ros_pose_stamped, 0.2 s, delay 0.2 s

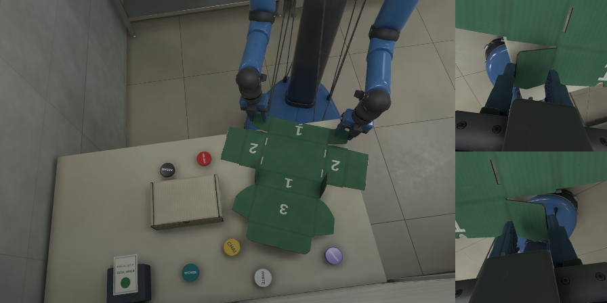R 371 -160 51, 6 19 -98, -1 -98 -19, 42. L 374 159 51, 5 -19 -98, -1 -98 19, 41. Base. Camera 975 -56 1159, -37 -15 -92, -24 97 -7
right_pose: {position: {x: 0.3709, y: -0.1600, z: 0.0508}, orientation: {x: -0.995, y: 0.006, z: -0.028, w: 0.093}}
right_gripper: {position: 0.0417}
left_pose: {position: {x: 0.3742, y: 0.1587, z: 0.0508}, orientation: {x: 0.995, y: -0.005, z: 0.025, w: 0.093}}
left_gripper: {position: 0.0415}
base: {forward: 0.0000, left: 0.0000, turn_left: 0.000}

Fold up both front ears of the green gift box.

right_pose: {position: {x: 0.3711, y: -0.1234, z: 0.0771}, orientation: {x: -0.983, y: 0.000, z: -0.027, w: 0.182}}
right_gripper: {position: 0.0404}
left_pose: {position: {x: 0.3743, y: 0.1228, z: 0.0774}, orientation: {x: 0.982, y: -0.010, z: 0.021, w: 0.185}}
left_gripper: {position: 0.0404}
base: {forward: 0.0002, left: 0.0000, turn_left: 0.000}
